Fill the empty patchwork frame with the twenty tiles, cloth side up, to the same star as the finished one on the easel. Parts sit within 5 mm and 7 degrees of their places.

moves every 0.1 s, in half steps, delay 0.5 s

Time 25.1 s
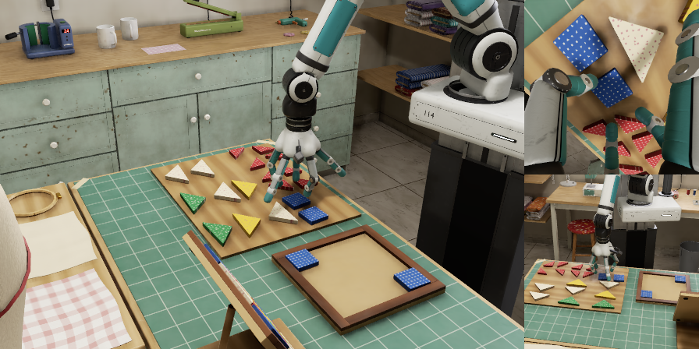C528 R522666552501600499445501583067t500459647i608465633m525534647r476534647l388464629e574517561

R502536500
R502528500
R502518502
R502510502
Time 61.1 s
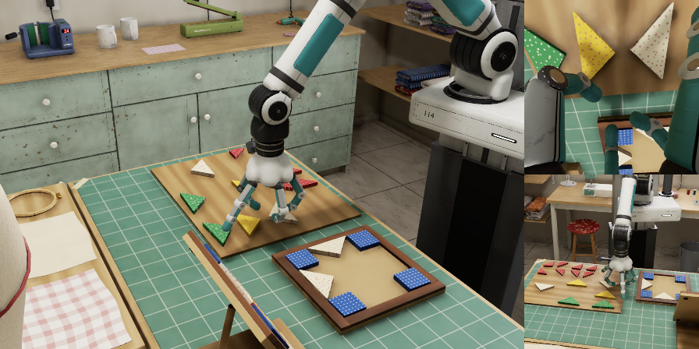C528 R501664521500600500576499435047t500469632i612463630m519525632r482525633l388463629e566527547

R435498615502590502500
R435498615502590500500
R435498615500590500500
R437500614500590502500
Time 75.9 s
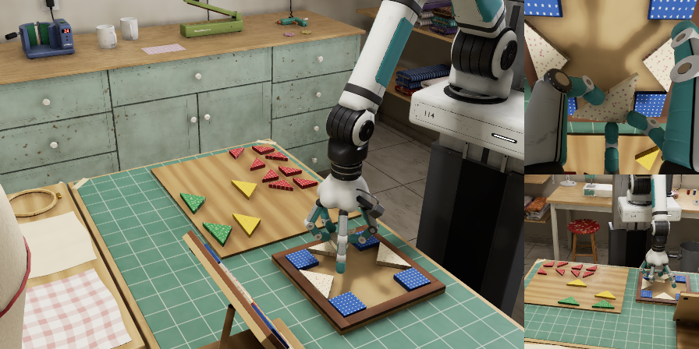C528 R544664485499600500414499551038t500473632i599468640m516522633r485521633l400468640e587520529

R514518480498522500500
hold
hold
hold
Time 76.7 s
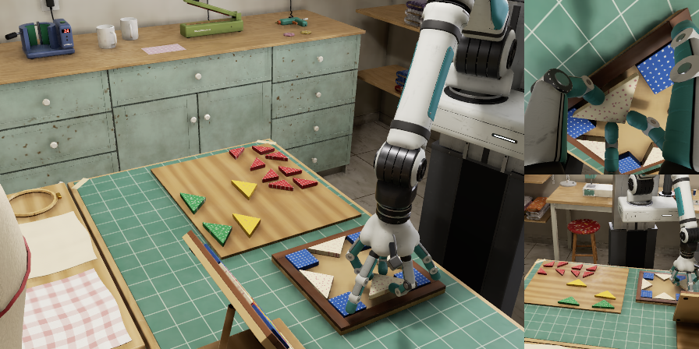C528 R558670463500600500452500588038t500473632i599468640m516522633r485521633l400468640e592527516

hold
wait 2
R502510502t500502499i501500499l500500499
R502520504500502500500i502499498m498499500l498499498
R502520504i504499498r502499499l496499497
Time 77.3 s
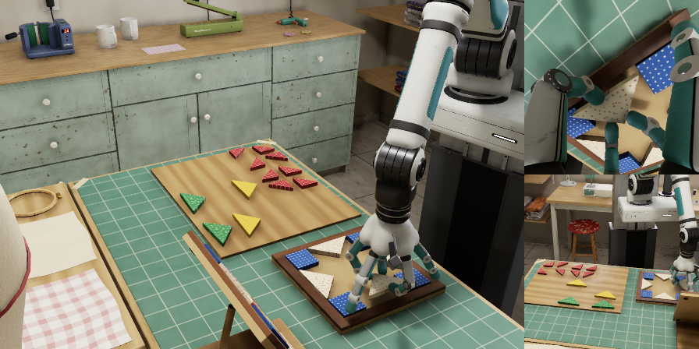C528 R558670463500600500452500588038t500473632i599468640m516522633r485521633l400468640e592527516

R500512502i505498497m499499500l495498497
R500508502t500501500i504499497m499499499r501499499l496499497
R500504500i503499498l497499498
R502502500i503499498l497499498
R502502500i502499498l497499498
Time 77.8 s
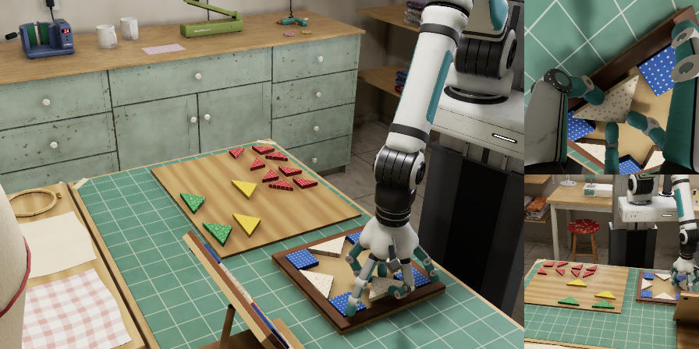C528 R558673463500600500453500588038t500473632i600467639m516523633r485521633l400467639e591529515

Ri503499497
Rl499499498
hold
Rl499500499
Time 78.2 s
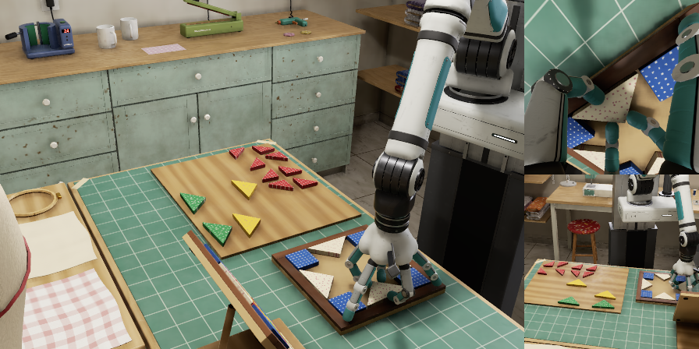C528 R558675463500600500453500588038t500473633i606466635m516523633r485521633l394466635e591530514

Ri504499497r500499500
Ri501500499m500499500r500499500l500500501
R500496502t500499500i499500500m500501500r500501500l501500501
R500494502m501501500r500501500
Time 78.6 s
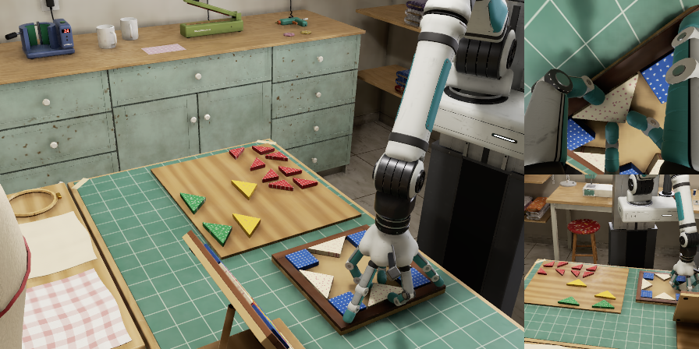C528 R558676463500600500453500588038t500473633i606466635m516523633r485522633l393465634e591530514

R500492502t500498500i501499499r499501500
R500478504t500497500i506498495m502502500r498503500l499500499
R498462512t500496500i508498494r497503500l497499497
R484450542500504500500i507498494l496499496
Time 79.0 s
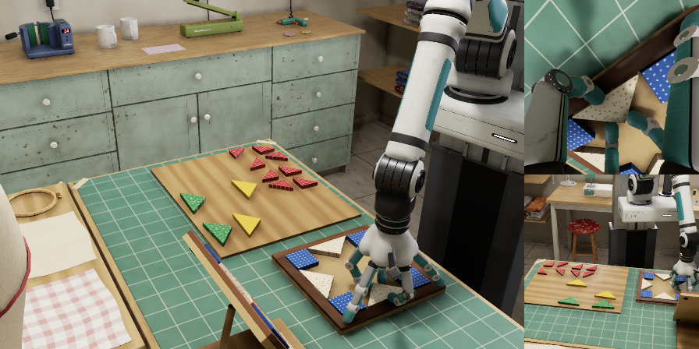C528 R558676463500600500453500588038t500474633i606466636m516523633r485522633l391465633e591530514

R469448578500508500500i507498494l496499497
R457464610500516500500i505498495l497499498
R451486626500524500500
R447498630500526500500
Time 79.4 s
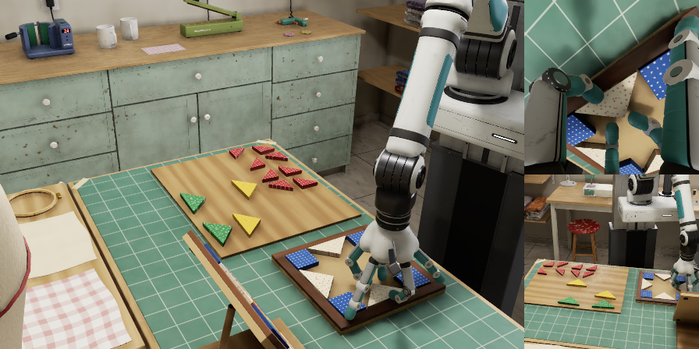C528 R558671463500600500453500588044t500470633i605466636m517525633r483524633l392465633e592527516

R447498630502528500500i503499497
R447498632502528500500i503499497
R449498632502528500500
R449500632502528500500i503499497
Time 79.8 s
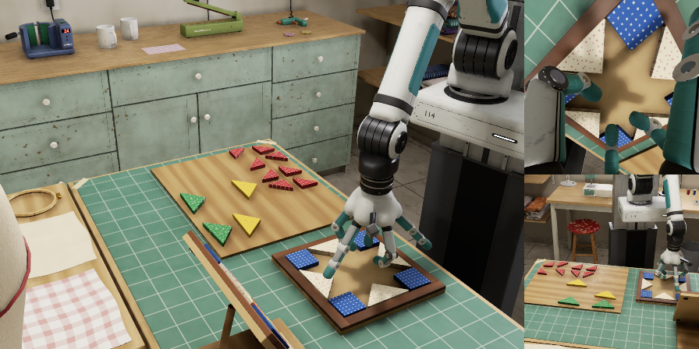C528 R550664484500600499463500593046t500469633i611464631m518525633r482525633l387463629e590519529

R447500632502528500500
R447498632500528500500
R447498632500528502500
R447500632502528502500
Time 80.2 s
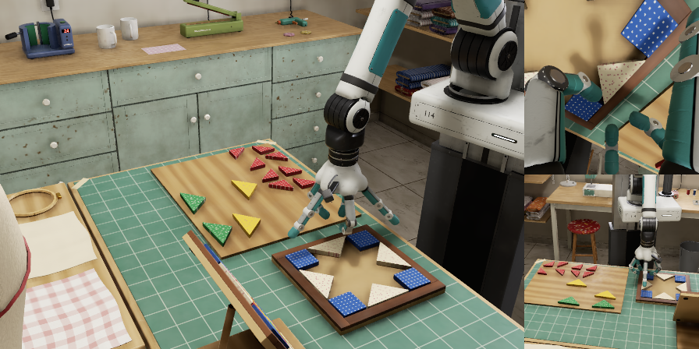C528 R540664508500600500480500598046t500469633i610464631m518525633r482525633l388463630e586516539

R447502630502528500500
R449508622502526500500
R455516610502524500500
R469520578502518502500
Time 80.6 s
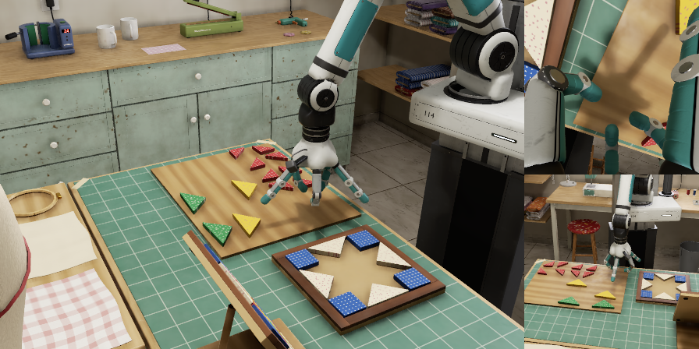C528 R527664540500600499503501600046t500468633i611464631m518525633r482525633l388463630e579515556

R482520546502512502500
R492512520
R498504506502502500500
hold
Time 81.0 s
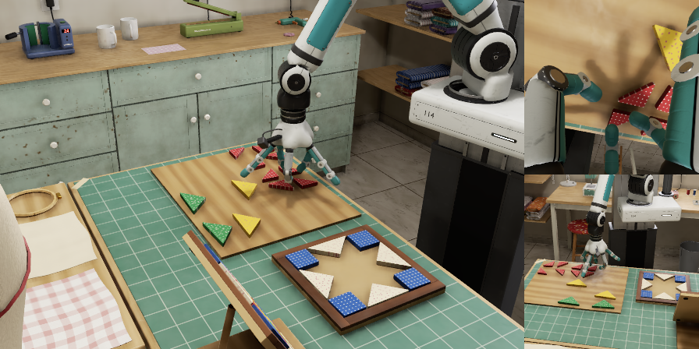C528 R518665563501600499521501598046t500468633i611464631m518525633r482525633l388463630e574517566

hold
hold
hold
R502498500
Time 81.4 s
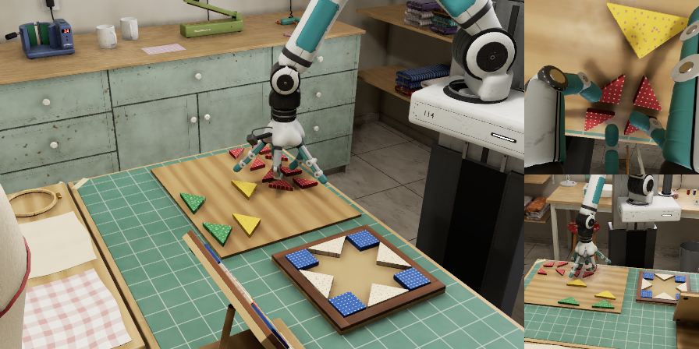C528 R514669572500600500528500596046t500468633i611464631m518525633r482525633l388463630e569520571

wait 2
R504516500t500502500i502500498m498496500r502497500
R504534498t500504500r503496500
R502538498
R500528500
R504518502t500502499m499499499r500499499
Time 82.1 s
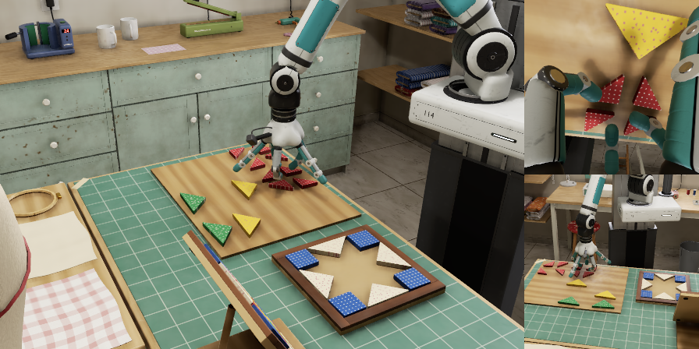C528 R514669572500600500528500596046t500468633i611464631m518525633r482525633l388463630e569520571

R504510502t500502500i504499496
hold
R502502500i502499497
R502500500
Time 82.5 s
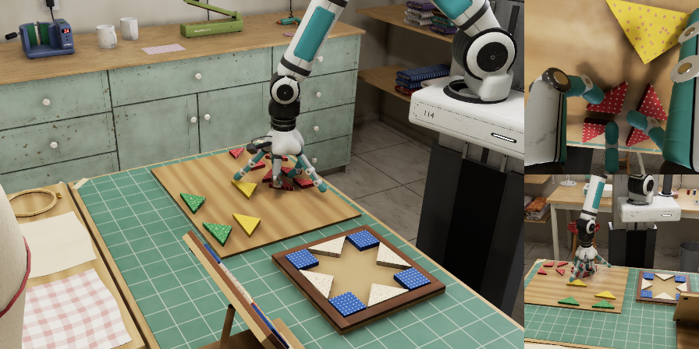C528 R514676571500600500528500596038t500472633i610465632m516522633r485522633l388463630e565525571

Ri502499497
Rt500502500m499499501r501499501
Rt500505500i502499498m497496501r503497501
Rt500505500m497496500
